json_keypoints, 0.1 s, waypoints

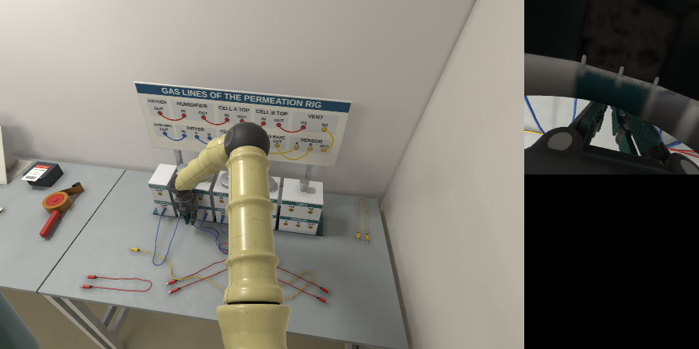R 845 -180 926, 7 -3 -100, -46 -89 -1, 13. Camera -8 -194 1945, 69 -25 -68, -32 -95 3
{"arm": {"points": [836.5, -176.6, 1045.8, 852.6, -165.3, 926.3, 837.3, -195.0, 926.1]}}

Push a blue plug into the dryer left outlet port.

{"arm": {"points": [834.3, -176.3, 1046.4, 848.3, -171.3, 926.9, 839.1, -189.1, 926.7]}}
